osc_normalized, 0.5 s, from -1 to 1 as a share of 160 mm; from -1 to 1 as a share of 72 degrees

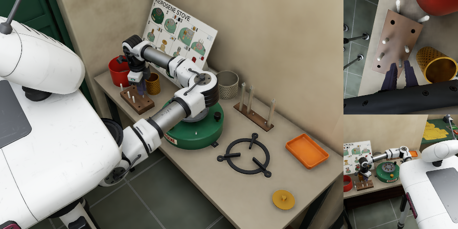R 550 386 865, 0 0 -100, 79 62 0, 17. Base. Camera 152 -546 1773, 34 59 -73, 82 -56 -8

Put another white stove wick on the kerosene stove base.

[0.000, 0.002, -0.021, 0.000, 0.000, 0.000, 0.76, 0.000, 0.000, 0.000]
